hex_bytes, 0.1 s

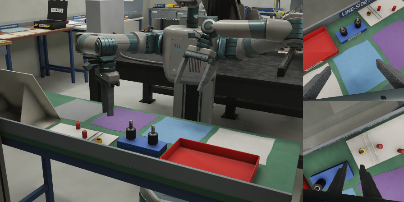R -166 491 1238, 0 100 0, -52 0 85, 34. L 165 419 1374, -35 89 -29, -63 0 77, 128. Base. Camera 645, 1 34 94, 100 -1 0

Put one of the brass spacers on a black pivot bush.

8138188277FE7FF85AB3F800800800800800800000800800800
